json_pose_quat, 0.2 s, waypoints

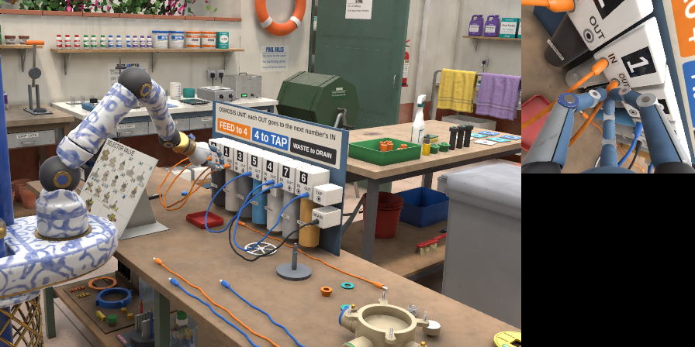R 697 129 214, 86 2 -52, 27 -86 42, 5, tips 0 -11 145, 9 5 145, -8 6 145. Base. Camera -475 -1553 741, 61 75 -26, 78 -62 4
{"arm": {"position": [0.697, 0.129, 0.214], "rotation": [0.121, 0.839, 0.232, 0.477], "gripper": 0.005, "thumb": [0.000, -0.011, 0.145], "index": [0.009, 0.005, 0.145], "middle": [-0.008, 0.006, 0.145]}, "base": [0.000, 0.000, 0.000]}

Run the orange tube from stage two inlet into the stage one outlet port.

{"arm": {"position": [0.699, 0.129, 0.212], "rotation": [0.130, 0.836, 0.224, 0.483], "gripper": 0.025, "thumb": [0.000, -0.020, 0.146], "index": [0.017, 0.010, 0.146], "middle": [-0.018, 0.010, 0.147]}}
